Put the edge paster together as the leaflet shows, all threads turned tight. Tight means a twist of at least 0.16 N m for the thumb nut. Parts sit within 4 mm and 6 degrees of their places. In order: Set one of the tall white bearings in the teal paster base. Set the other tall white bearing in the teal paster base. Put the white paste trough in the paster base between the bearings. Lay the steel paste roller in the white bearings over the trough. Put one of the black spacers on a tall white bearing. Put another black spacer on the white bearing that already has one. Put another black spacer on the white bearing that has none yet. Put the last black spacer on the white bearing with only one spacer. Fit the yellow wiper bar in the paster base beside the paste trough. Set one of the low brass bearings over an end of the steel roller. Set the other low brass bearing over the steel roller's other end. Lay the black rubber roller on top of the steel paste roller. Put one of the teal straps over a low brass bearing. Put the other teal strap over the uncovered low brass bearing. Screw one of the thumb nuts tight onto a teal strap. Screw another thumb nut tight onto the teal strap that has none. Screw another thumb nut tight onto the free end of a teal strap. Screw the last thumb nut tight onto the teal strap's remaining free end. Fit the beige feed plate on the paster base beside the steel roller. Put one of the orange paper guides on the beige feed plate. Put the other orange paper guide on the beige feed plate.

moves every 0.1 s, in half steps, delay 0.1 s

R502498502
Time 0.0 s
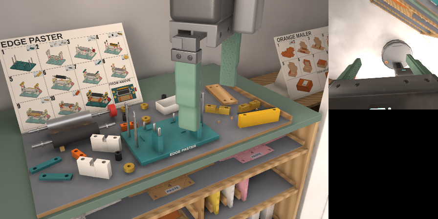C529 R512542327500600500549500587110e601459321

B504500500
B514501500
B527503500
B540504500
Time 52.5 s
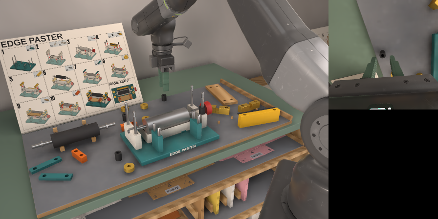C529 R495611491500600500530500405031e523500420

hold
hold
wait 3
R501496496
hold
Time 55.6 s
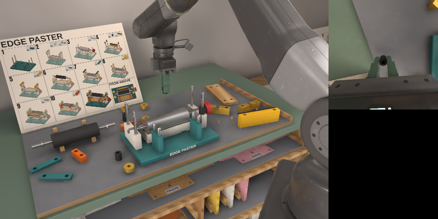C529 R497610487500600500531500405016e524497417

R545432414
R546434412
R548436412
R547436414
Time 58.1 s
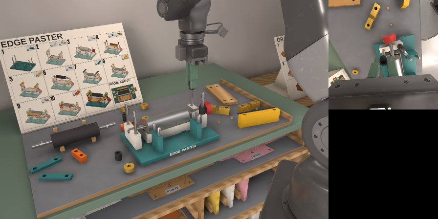C529 R516592451500600500531500405016e541469389

R502506498
R502504498
R502504498
R500504498
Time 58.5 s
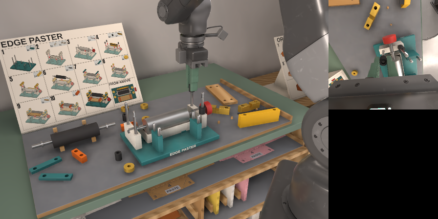C529 R517594451500600500531500405016e541470390

hold
R502500498
hold
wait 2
R500510498
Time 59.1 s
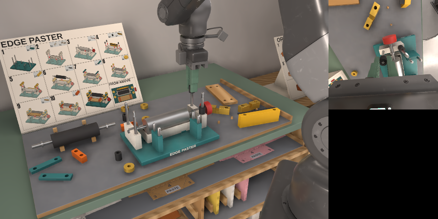C529 R517595451500600500531500405016e540470390

R500524498
R500540498
R502548498
R502540498
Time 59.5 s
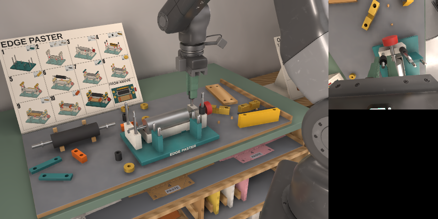C529 R516601451500600500531500405016e538472393

R502524498
R502510498
hold
hold
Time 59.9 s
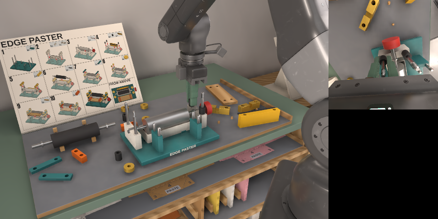C529 R516606451500600500531500405016e536475396

hold
R502498498500502500510
R500498498500500500508
hold
R502498498502500500500
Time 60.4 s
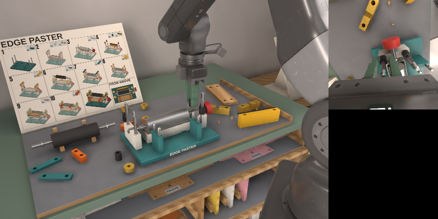C529 R516606451500600500531500405026e536475396

R502498498
hold
hold
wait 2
R502484498
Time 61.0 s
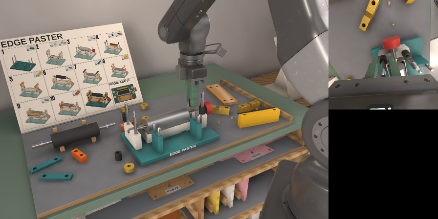C529 R516606451500600500531500405024e536475396

R502464498
R500438498
R498420498
R487422499
